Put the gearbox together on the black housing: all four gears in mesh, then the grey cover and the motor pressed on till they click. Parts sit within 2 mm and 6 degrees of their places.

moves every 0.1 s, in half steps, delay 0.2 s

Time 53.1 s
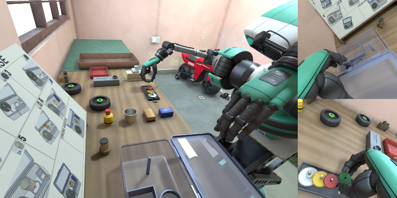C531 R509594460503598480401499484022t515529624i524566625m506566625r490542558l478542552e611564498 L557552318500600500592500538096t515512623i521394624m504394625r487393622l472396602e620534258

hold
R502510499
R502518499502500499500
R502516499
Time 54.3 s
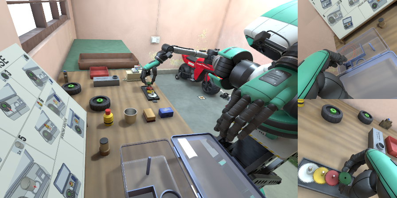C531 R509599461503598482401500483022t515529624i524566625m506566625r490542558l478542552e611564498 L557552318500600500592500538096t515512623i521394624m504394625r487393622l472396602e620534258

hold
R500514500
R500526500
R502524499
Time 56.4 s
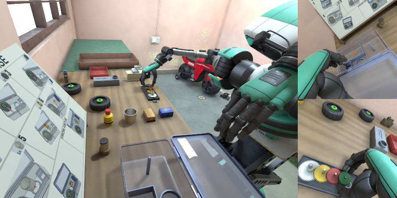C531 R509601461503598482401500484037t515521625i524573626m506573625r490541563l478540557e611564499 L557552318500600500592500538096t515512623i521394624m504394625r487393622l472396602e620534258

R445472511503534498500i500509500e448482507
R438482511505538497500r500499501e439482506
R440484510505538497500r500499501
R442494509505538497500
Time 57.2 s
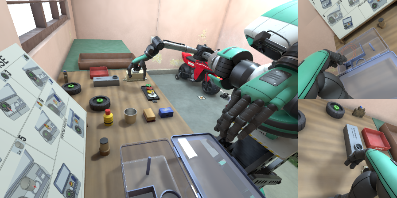C531 R488592465500599487404504529068t515506625i524588626m506588625r490540566l479539560e587557499 L557552318500600500592500538096t515512623i521394624m504394625r487393622l472396602e620534258

R440498510505538497500
R440496510505538497500
R440496510506538498500
R440496510506538498500
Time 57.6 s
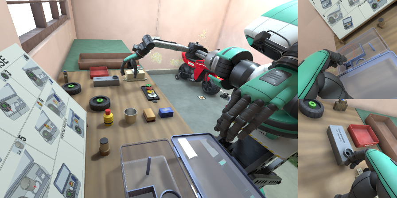C531 R475591467499599490416504554068t515506625i524588626m506588625r490540566l479539560e572555495 L557552318500600500592500538096t515512623i521394624m504394625r487393622l472396602e620534258

R438498511506538498500
R438498511505538497500
R440498510505538497500
R440500510505538497500
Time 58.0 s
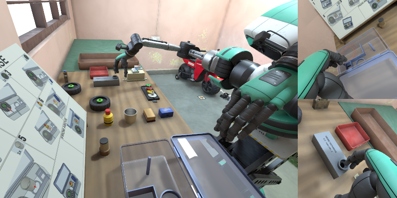C531 R463590469498600494433503574068t515506625i524588626m506588625r490540566l479539560e557554486 L557552318500600500592500538096t515512623i521394624m504394625r487393622l472396602e620534258

R438504511506538498500e428488432
R438506511506538498500
R442508509506534498500
R455518507506528498500
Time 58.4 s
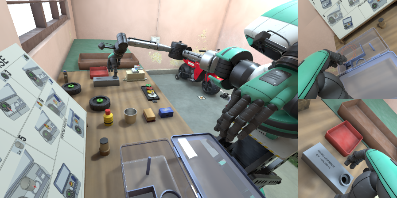C531 R451591472499600497455502589068t515506625i524588626m506588625r490540566l479539560e543552473 L557552318500600500592500538096t515512623i521394624m504394625r487393622l472396602e620534258

R470522505504520500500
R486514504
hold
hold
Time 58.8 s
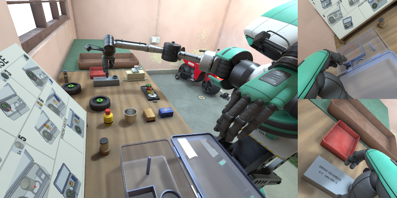C531 R443594473500600500472500596068t515506625i524588626m506588625r490540566l479539560e535552461 L557552318500600500592500538096t515512623i521394624m504394625r487393622l472396602e620534258

hold
R501522502500502500500
R504546502
R504558502
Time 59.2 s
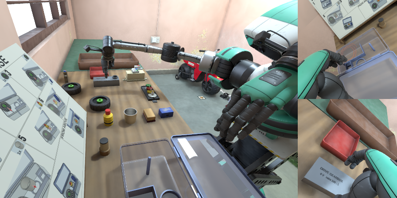C531 R443594473500600500472500596068t515506625i524588626m506588625r490540566l479539560e535552461 L557552318500600500592500538096t515512623i521394624m504394625r487393622l472396602e620534258

R503548501
R500528500
hold
hold
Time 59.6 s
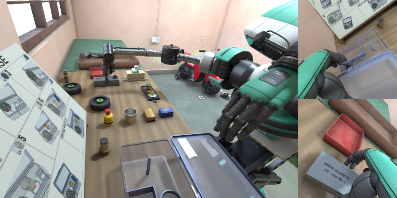C531 R443604474500600500473500596068t515506625i524588626m506588625r490540566l479539560e535556462 L557552318500600500592500538096t515512623i521394624m504394625r487393622l472396602e620534258

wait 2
Rt500504500i500496500m500495500
hold
Ri500496500m500495500
Rt500503500i500496500m500495500
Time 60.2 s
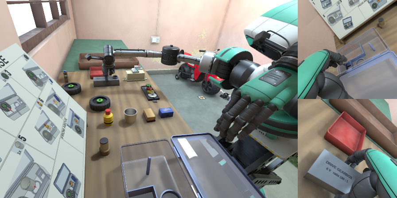C531 R443605474500600500473500596064t515507625i524586626m506586625r490540566l479539560e535556462 L557552318500600500592500538096t515512623i521394624m504394625r487393622l472396602e620534258

Rt500503500i500496500m500495500
Rt500504500i500495500m500499500
Rt500499500i500495500m500501500
Rt500505500i500498500m500497500
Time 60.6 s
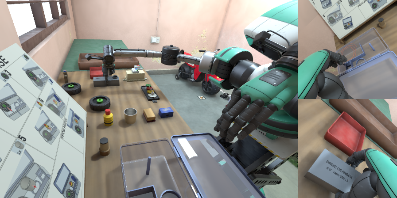C531 R443605474500600500473500596057t515509625i524581626m506581625r490540566l479539560e535556462 L557552318500600500592500538096t515512623i521394624m504394625r487393622l472396602e620534258

Rt501518498i499493499m500491498r500501498l500500498
Rt502531495i498487498m500486497r500500497
Rt502532493i498485497m500485496r500500497l501500497
Rt502533493i499482497m500482496r500500497
Rr500500497l501501498
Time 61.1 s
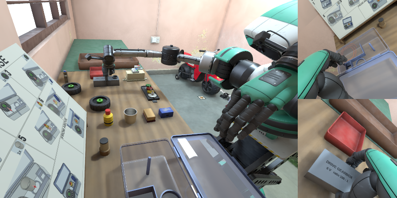C531 R443605474500600500473500596054t515512625i523580625m506580625r490540564l479539558e535556462 L557552318500600500592500538096t515512623i521394624m504394625r487393622l472396602e620534258

Rr500500497l500500498
Ri498483497r500500497l500500498
R502494499
R504468500500498500500r500501497l500501498
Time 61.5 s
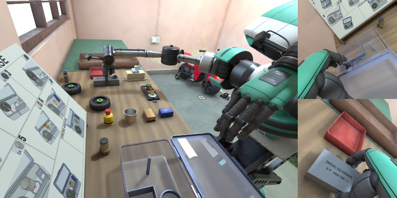C531 R443605474500600500473500596053t515511625i524579625m507579625r490540560l479540555e535556462 L557552318500600500592500538096t515512623i521394624m504394625r487393622l472396602e620534258

R511438498500492500500
R526420495500482500500
R543424494500470500500m499483495r500501499l500501498
R552440493500462500500e557484575
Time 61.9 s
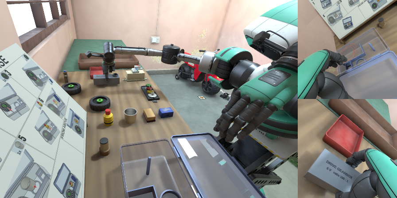C531 R444597473500600500469500595053t515511625i524579625m507579625r490541557l478541553e538553466 L557552318500600500592500538096t515512623i521394624m504394625r487393622l472396602e620534258

R554458492500460500500
R553474490500460500500r499501499
R553480490499460498500
R556484491499460498500
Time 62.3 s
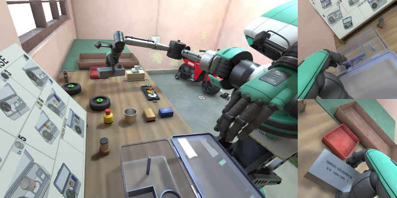C531 R454586471499600501447499585053t515511625i524579625m507579625r490542557l478541551e549552480 L557552318500600500592500538096t515512623i521394624m504394625r487393622l472396602e620534258

R556488491497460499500
R556492491500460500500
R553494490500460500500
R553496490500460500500
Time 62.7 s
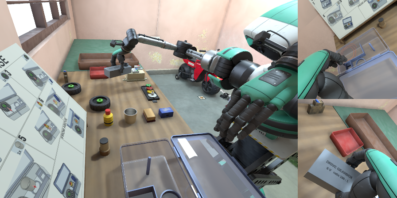C531 R465584469499600500426500567053t515511625i524579625m507579625r490542556l478542551e561553489 L557552318500600500592500538096t515512623i521394624m504394625r487393622l472396602e620534258

R553496490497460499500
R553494490497460499500
R554494492499460498500
R554496492500460500500
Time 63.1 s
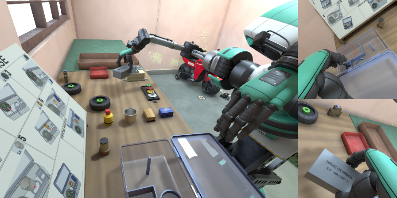C531 R475583467499600500410499544053t515511625i524579625m507579625r490542556l478542551e574555495 L557552318500600500592500538096t515512623i521394624m504394625r487393622l472396602e620534258

R553498490500462500500
R553498490500462500500e556518514
R553498490499460498500
R553502490497460499500
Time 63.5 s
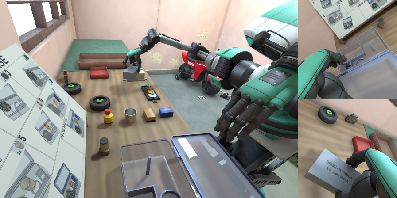C531 R486582465499600500402499518053t515511625i524579625m507579625r490542556l478542551e585557498 L557552318500600500592500538096t515512623i521394624m504394625r487393622l472396602e620534258

R551508491499460498500
R551514491500462500500
R550520492500462500500
R541532493499470498500
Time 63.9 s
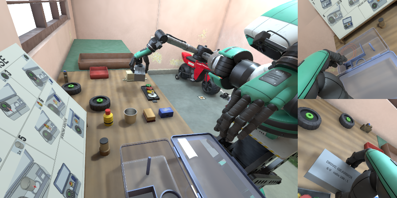C531 R496583463500600500401500490053t515511625i524579625m507579625r490542556l478542551e596560500 L557552318500600500592500538096t515512623i521394624m504394625r487393622l472396602e620534258

R528536496499480498500e532516498
R515528498
R504514500500496500500
hold
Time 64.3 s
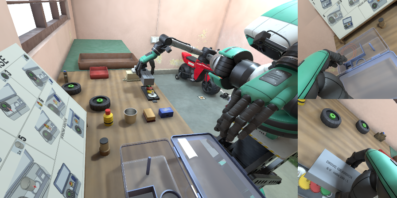C531 R504590462500600500404500472053t515511625i524579625m507579625r490542556l478542551e603563499 L557552318500600500592500538096t515512623i521394624m504394625r487393622l472396602e620534258

hold
hold
R513504482
R525508465
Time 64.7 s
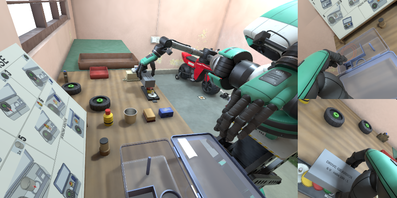C531 R504590462500600500404500471053t515511625i524579625m507579625r490542556l478542551e603563499 L557552318500600500592500538096t515512623i521394624m504394625r487393622l472396602e620534258

R533510455
R532512458501500502500
R525520472500500507500e528512496
R515528486500500512500
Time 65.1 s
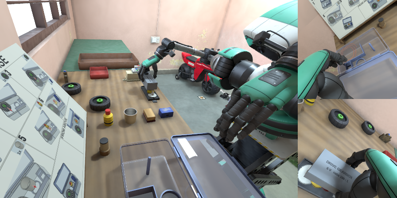C531 R509592455500600500404500471053t515511625i524579625m507579625r490542556l478542551e606563499 L557552318500600500592500538096t515512623i521394624m504394625r487393622l472396602e620534258

R508530497500500514500
R504530500501500513500
R501522502501500509500
R500516500500500504500
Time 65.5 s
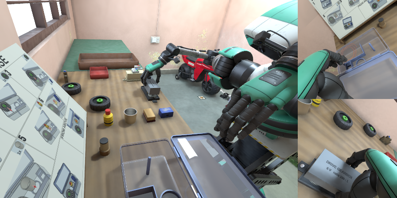C531 R511598453492600500405492471053t515511625i524579625m507579625r490542556l478542551e613565498 L557552318500600500592500538096t515512623i521394624m504394625r487393622l472396602e620534258

R502510499
R503506498
R507500496
R508500495
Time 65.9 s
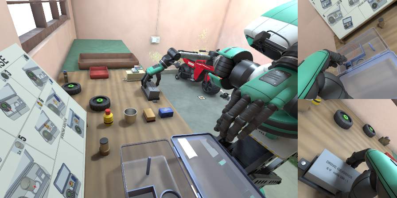C531 R511601452489599501405490471053t515511625i524579625m507579625r490542556l478542551e615565498 L557552318500600500592500538096t515512623i521394624m504394625r487393622l472396602e620534258

R505502497498500494500
R499506498499500487500
R496508498499498484500
R494508499499498484500
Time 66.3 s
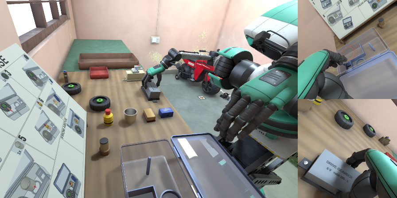C531 R512601452491600500405491471053t515512625i524580625m506580625r490542556l478542551e613564498 L557552318500600500592500538096t515512623i521394624m504394625r487393622l472396602e620534258

R497506499500500488500
R498504501
hold
hold
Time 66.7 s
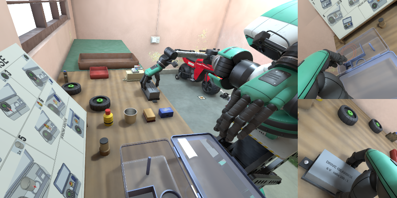C531 R511603452500600500404500471053t515512625i524579625m506580625r490542556l478542551e609563499 L557552318500600500592500538096t515512623i521394624m504394625r487393622l472396602e620534258

hold
R500508500t504538490i499481496m499480494r500501500
R500514500t504539489i499480496
R500518500t504540489e502510499
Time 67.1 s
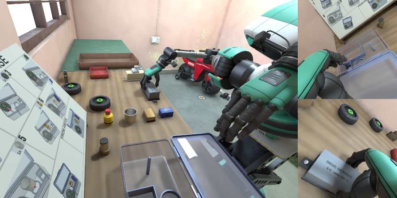C531 R511603452500600500404500471053t515512625i524579625m506579625r490543556l478542551e608563499 L557552318500600500592500538096t515512623i521394624m504394625r487393622l472396602e620534258

R500522500m499480494e504508500
R501526502
R501528502t503540490m500480495
hold
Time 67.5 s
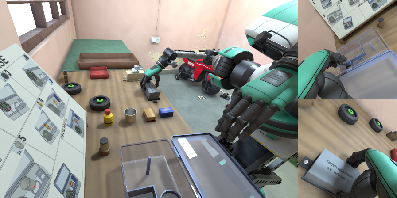C531 R511604452499600500404499471053t515511624i524579625m505579625r490543556l478542551e608564499 L557552318500600500592500538096t515512623i521394624m504394625r487393622l472396602e620534258

R503524501
R503514501
R503504501
R503496501
R503490501
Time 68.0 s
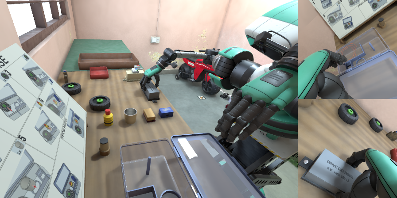C531 R511603452500600500404500471053t515512624i524579625m506579625r490543556l478542551e608563499 L557552318500600500592500538096t515512623i521394624m504394625r487393622l472396602e620534258

hold
R502492499
hold
R502492499
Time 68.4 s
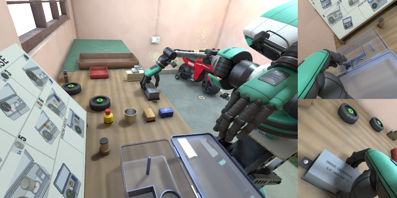C531 R511603452500600500404501471053t515512624i524580625m506580626r490543556l478542551e608563499 L557552318500600500592500538096t515512623i521394624m504394625r487393622l472396602e620534258

hold
R502494499t501521497i499489499m500489498
R502498499t499500500i500499500m500499500
Rt500499500i500501500m500501500
Rt500499500i500501500m500501500
Rt500499500i500502500m500502500
R500500500t500498500i500502500m500502500
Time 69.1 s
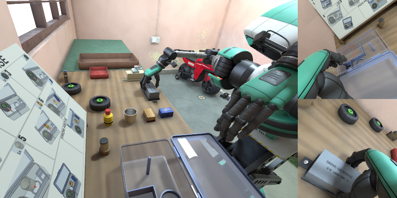C531 R511603452500600500404500471058t515509624i524582626m506583626r490543556l478542551e608563499 L557552318500600500592500538096t515512623i521394624m504394625r487393622l472396602e620534258

R500492500t500493500i500508500m500508500r500498503l500499503
R500476500r500497504
R500464500t500497500i499504500m500504499r500498506l501498506e493506500
R500462500r500500504
R500472500r500500502l500500503
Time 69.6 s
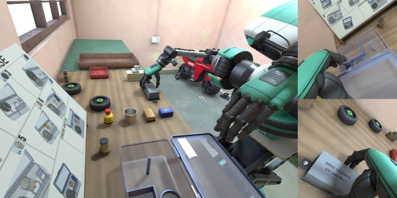C531 R511599452500600500404500471072t515503624i524590626m507590626r490540560l478540555e608563499 L557552318500600500592500538096t515512623i521394624m504394625r487393622l472396602e620534258

Rt500501500r500500502l500500502
R501496502r500500502
Rr500500502
Rr500500502l501500501
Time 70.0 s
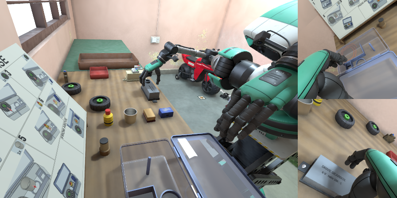C531 R511595452500600500404500471070t515504624i523590626m507589625r490540564l478539558e607564499 L557552318500600500592500538096t515512623i521394624m504394625r487393622l472396602e620534258

R501496497t500503500i500498500m500497500
R496474486500504500500t500508500i500493500m500492500
R488454467500508500500t500512500i500489500m500488500
R477454434500516500500t500511500i500489500m500488500
R467468407500524500500t501503500i500499500m500499500
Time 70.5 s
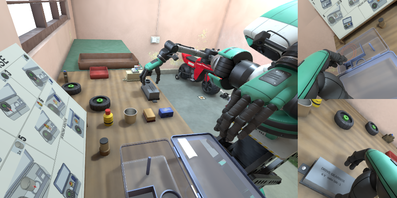C531 R510591449500600500404500473056t515512624i523582626m506581625r490540566l479539559e603563499 L557552318500600500592500538096t515512623i521394624m504394625r487393622l472396602e620534258

R462482392500530500500t501515498i500493499m500494499r500500498l500500499
R459488388500530500500t500502500i500496500m500497500r500500501l500500501
R461492387500530500500t500503500i500497500r500500501l500500501
R461494387500530500500t500496501i500499500
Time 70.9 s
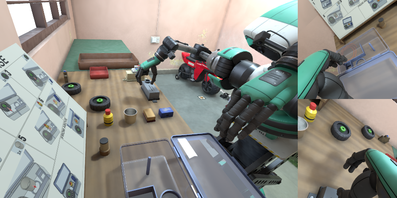C531 R503586429500600500400500492036t515523624i523574625m506574625r490540565l479539559e579556497 L557552318500600500592500538096t515512623i521394624m504394625r487393622l472396602e620534258

R458496387500532500500e361474420
R458496387500532500500e372470408
R460498386501530502500
R461500387501530502500
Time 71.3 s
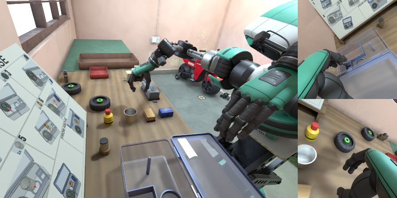C531 R494585407501600500401501513039t515520625i523573625m506574625r490540566l479539560e551551482 L557552318500600500592500538096t515512623i521394624m504394625r487393622l472396602e620534258

R460498386498530501500
R461498387498530501500
R461498387500530500500
R461500387500530500500e458486363
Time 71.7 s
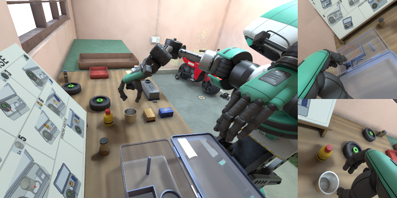C531 R486585384500600500406500534039t515520625i523573625m506574625r490540566l479539560e533547458 L557552318500600500592500538096t515512623i521394624m504394625r487393622l472396602e620534258

R461502387500530500500e472488359
R459502388499530503500e486492355
R458506387499530503500e500500348
R459510391499528503500e516504347
